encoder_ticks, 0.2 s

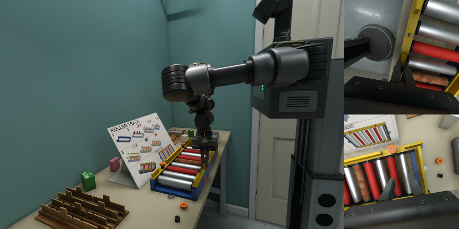R joints 97 10 -120 126 -70 -23 35, 422 -130 128, 25 -4 -97, -18 -98 0, 37. L joints 86 11 -115 119 -69 -16 96, 371 97 77, 0 0 -100, 98 -18 0, 7. Torso joints 852. Base. Camera 327 861 452, 24 -95 -18, -97 -23 -5
3152,2162,679,3487,1247,1782,2443,37,3027,2168,738,3405,1266,1867,3144,7,852,0,0,2048

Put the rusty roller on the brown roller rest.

3152,2162,678,3488,1247,1781,2443,37,3059,2172,759,3436,1252,1896,3170,0,852,0,0,2048
